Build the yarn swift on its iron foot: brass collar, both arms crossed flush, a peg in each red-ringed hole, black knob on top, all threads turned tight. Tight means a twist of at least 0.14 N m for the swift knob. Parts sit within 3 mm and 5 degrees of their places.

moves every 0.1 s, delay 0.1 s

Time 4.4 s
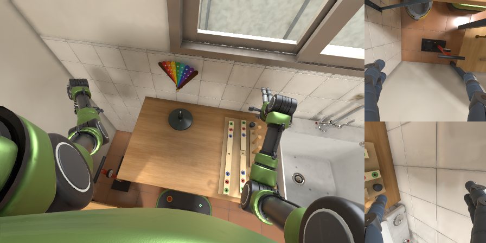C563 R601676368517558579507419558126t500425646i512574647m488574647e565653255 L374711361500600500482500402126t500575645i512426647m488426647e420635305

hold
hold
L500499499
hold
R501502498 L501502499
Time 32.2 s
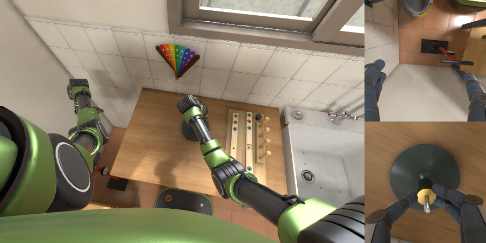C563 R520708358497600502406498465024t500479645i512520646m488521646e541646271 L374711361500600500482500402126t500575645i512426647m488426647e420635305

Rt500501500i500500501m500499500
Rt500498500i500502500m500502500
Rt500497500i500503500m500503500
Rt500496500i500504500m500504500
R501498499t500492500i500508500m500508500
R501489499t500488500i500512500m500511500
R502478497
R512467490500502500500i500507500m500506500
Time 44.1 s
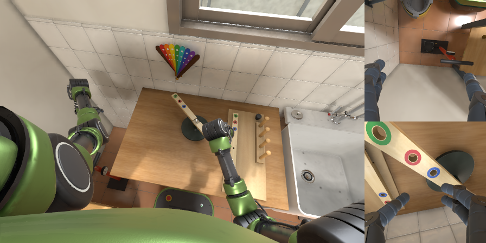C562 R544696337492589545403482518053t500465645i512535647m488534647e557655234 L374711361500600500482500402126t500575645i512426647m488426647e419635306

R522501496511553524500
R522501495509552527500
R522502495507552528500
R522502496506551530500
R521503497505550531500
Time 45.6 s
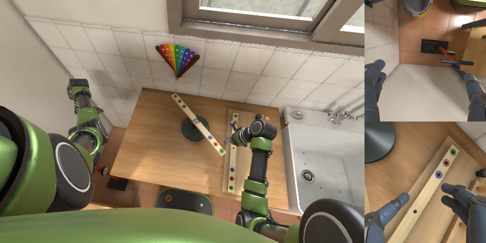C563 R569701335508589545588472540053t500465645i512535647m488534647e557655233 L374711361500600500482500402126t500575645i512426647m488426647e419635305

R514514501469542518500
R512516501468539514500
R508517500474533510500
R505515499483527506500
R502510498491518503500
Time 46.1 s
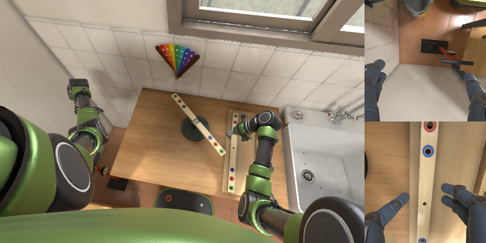C563 R573708334501600505600499492053t500465645i512535647m488534647e562654247 L374711361500600500482500402126t500575645i512426647m488426647e419635305

R501505498
hold
hold
hold
R501511500t500504500i500496500m500496500
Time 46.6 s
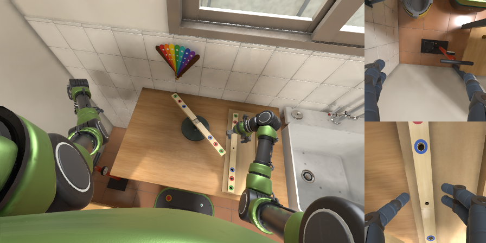C563 R574710334500600500598500480053t500465645i512535647m488534647e562654249 L374711361500600500482500402126t500575645i512426647m488426647e419635305

R501522500t500505500i500495500m500495500
R501530500501500500500t500505500i500495500m500495500
R501529499t500505500i500495500m500495500
R501521499t500505500i500495500m500495500
Rt500505500i500494500m500495500
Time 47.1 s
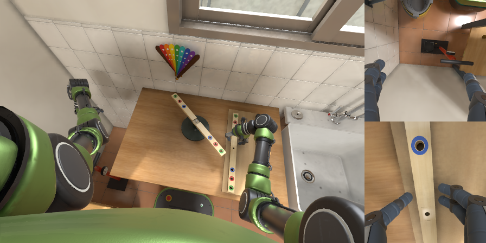C563 R574718335500600500598500480041t500471646i512529647m488529647e562654249 L374711361500600500482500402126t500575645i512426647m488426647e419635305

Rt500505500i500494500m500495500
Rt500505500i500495500m500495500
Rt500505500i500494500m500495500
Rt500499500i500494500m500495500
Rt500507498i500495498m500495498
Rt500519493i500486495m500486495
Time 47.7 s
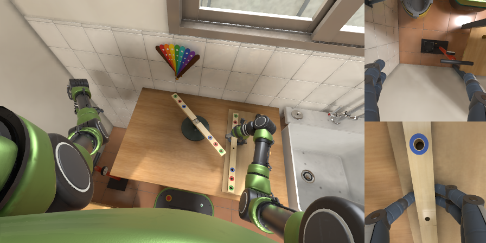C563 R574720335500600501598500480029t500475646i512522647m488522647e563654250 L374711361500600500482500402126t500575645i512426647m488426647e419635305

R500498499500500499500t500531485i500478491m500478491
R500488499498500498500t500532484i500476490m500476490
R500476500495500497500i500475489m500475489
R499461500495502498500
R498448502497505498500
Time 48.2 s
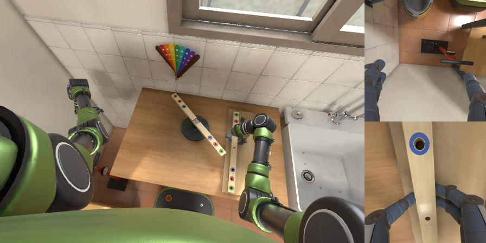C563 R573716335502600498598498480025t500479644i512521646m488521646e562654250 L374711361500600500482500402126t500575645i512426647m488426647e419635305

R493434505499509499500
R486425509499514500500
R474423516499518500500
R463427522499521501500
R451437530500523501500
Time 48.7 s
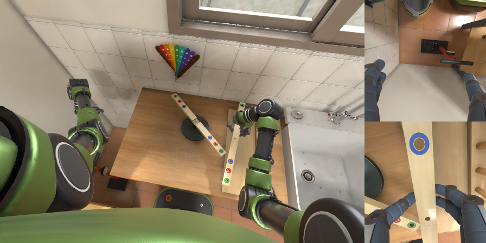C563 R568690338503600496593496465025t500479644i512521646m488521646e562654252 L374711361500600500482500402126t500575645i512426647m488426647e419635305

R443447536500524501500
R435461541500525501500
R431476543500525501500
R433500542500524501500
R439524538501523501500
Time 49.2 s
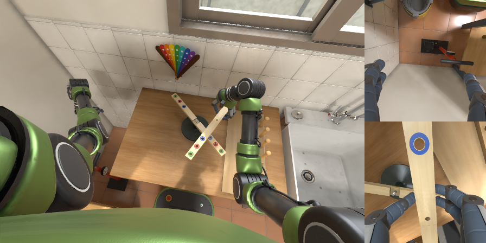C563 R545673353501600494577496436025t500479644i512521646m488521646e558651264 L374711361500600500482500402126t500575645i512426647m488426647e419635305

R453547529501521501500
R469560519501518501500
R484558509501513500500
R493548503501509500500
R499531500
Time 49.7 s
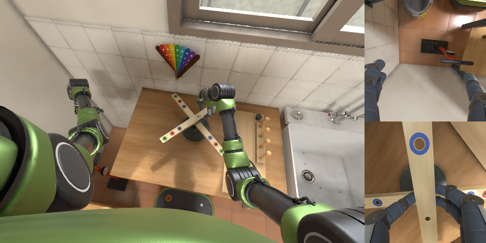C563 R529691363499600495559496419025t500479644i512521646m488521646e553649268 L374711361500600500482500402126t500575645i512426647m488426647e419635305

hold
hold
hold
R501500498
hold
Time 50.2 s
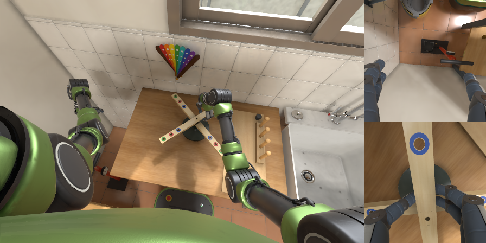C563 R529697364499600495556497417025t500479644i512521646m488521646e552650266 L374711361500600500482500402126t500575645i512426647m488426647e419635305

hold
R501499499
R501500500500499501500
R501502500
R501505500
R501506499
R501507498
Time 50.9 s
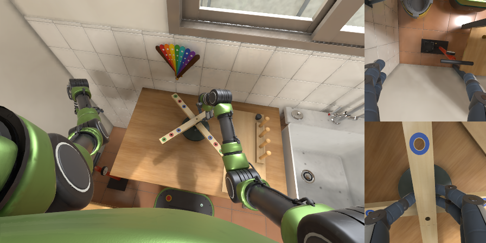C563 R529698364499600495557497418025t500479644i512521646m488521646e553650266 L374711361500600500482500402126t500575645i512426647m488426647e419635305

R501506498
R500507498
R500507499
R500507499
R500505498
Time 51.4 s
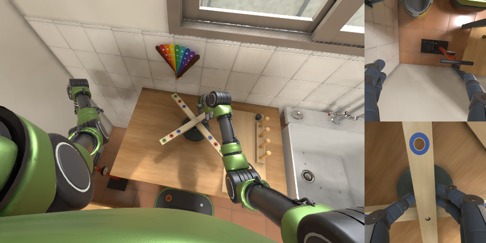C563 R529702364499600495557497418025t500479644i512521646m488521646e553650266 L374711361500600500482500402126t500575645i512426647m488426647e419635305

Rt500529486i500474489m500474489
hold
R502499498
R503499499
R503500500
R501500501
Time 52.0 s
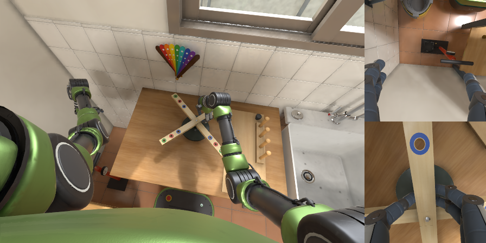C563 R529703363498600495557497418025t500479644i512521646m488521646e553650266 L374711361500600500482500402126t500575645i512426647m488426647e419635305

R499500501
R499501499
R500503498
R501505498
R501505498
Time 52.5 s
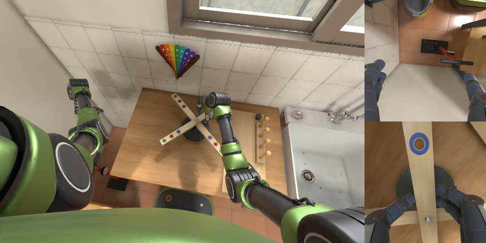C563 R529703364499600495557497418025t500479644i512521646m488521646e552650266 L374711361500600500482500402126t500575645i512426647m488426647e419635305

hold
hold
hold
hold
R501500499t500515494i500486495m500486495
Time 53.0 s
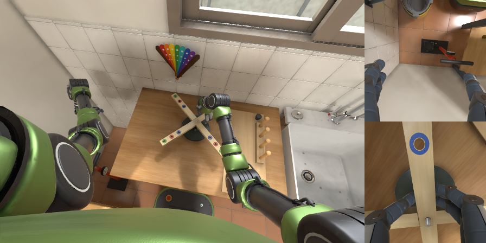C563 R529705364499600495557497418025t500479644i512521646m488521646e553650266 L374711361500600500482500402126t500575645i512426647m488426647e419635305

Rt500501500i500499500m500499500
Rt500499500i500501500m500501500
Rt500498500i500503500m500503500
Rt500497500i500503500m500504500
R501498499t500492500i500509500m500509500
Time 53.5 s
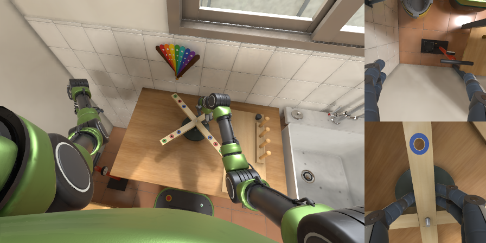C563 R529705364498600495557497418031t500476645i512524647m488524647e553650266 L374711361500600500482500402126t500575645i512426647m488426647e419635305

R501490498t500489501i500510500m500509500
R503480498t500492501i500508500
R513472498
R528469497501500500500
R548471496501501500500
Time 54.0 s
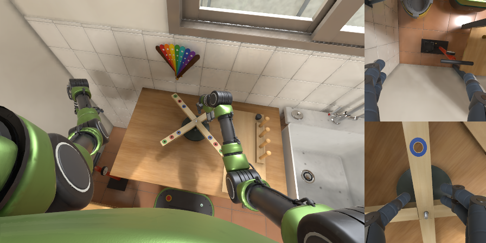C563 R531699364498600495557497418050t500466646i512533647m488533647e553650266 L374711361500600500482500402126t500575645i512426647m488426647e419635305

R564475494
R575479494501502499500
R580483494501502499500
R582485493501502499500
R582487493501502499500
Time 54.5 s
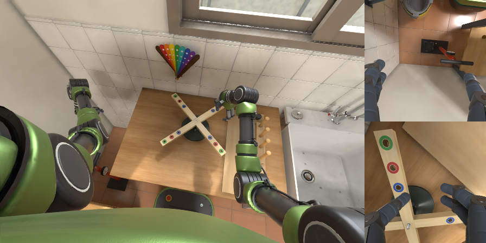C563 R556690362499600497555498417051t500466646i512533647m488533647e559650264 L374711361500600500482500402126t500575645i512426647m488426647e419635305

R582488493501503499500
R583488493501503499500
R583489493501503499500
R583491493502502499500
R579494493
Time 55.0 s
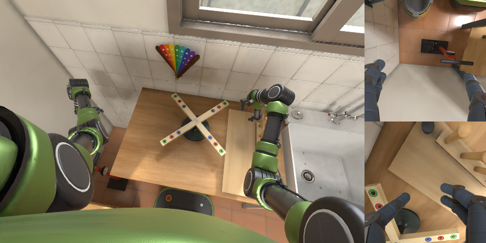C563 R588686360499600499552499415051t500466646i512533647m488533647e568649266 L374711361500600500482500402126t500575645i512426647m488426647e419635305

R573497494501502499500
R558502495
R542507496
R524507497
hold
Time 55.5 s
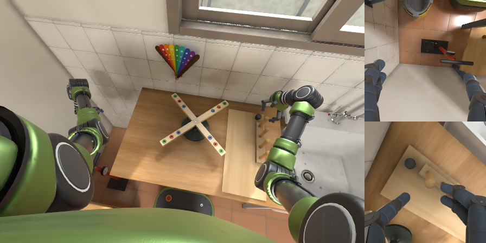C563 R612686359500600500551500414051t500466646i512533647m488533647e578646270 L373711361500600500482500402126t500575645i512426647m488426647e419635305

hold
hold
hold
R502504498t500505500i500495500m500495500
R502510498
R502520498t500505500i500495500m500495500
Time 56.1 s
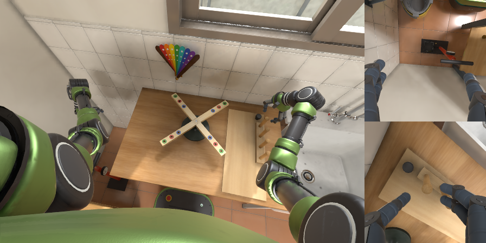C563 R614688358500600500551500414047t500468646i512532647m488531647e579645270 L374711361500600500482500402126t500575645i512426647m488426647e419635305

R501527498t500506500i500495500m500495500
R501531498t500506500i500494500m500495500
R500529499t500506500i500494500m500495500
R500521499t500506500i500494500m500495500
Rt500506500i500494500m500495500
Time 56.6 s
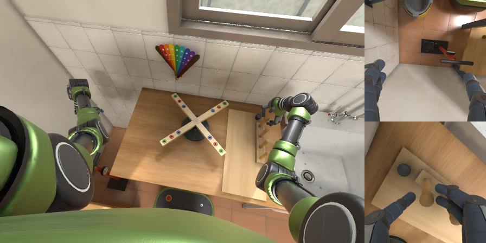C563 R615698358500600500551500414031t500476646i512524647m488524647e579646269 L374711361500600500482500402126t500575645i512426647m488426647e419635305

Rt500506500i500494500m500495500
Rt500506500i500494500m500495500
Rt500506500i500494500m500495500
Rt500506500i500494500m500495500
Rt500506500i500494500m500495500
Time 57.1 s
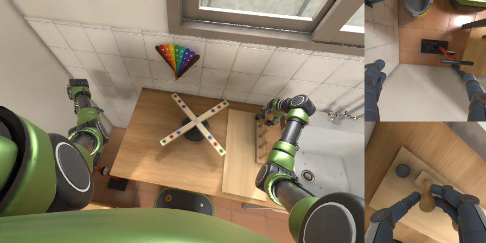C563 R615700358500600500551500414014t500485646i512515647m488517647e578646269 L374711361500600500482500402126t500575645i512426647m488426647e419635305

Rt500506500i500494500m500495500
Rt500500499i500494500m500499500
Rt500506497i500496498m500495498
R501493499499500500500t500512494i500492496m500490496
R500484499498500499500t500516493i500491495m500488495
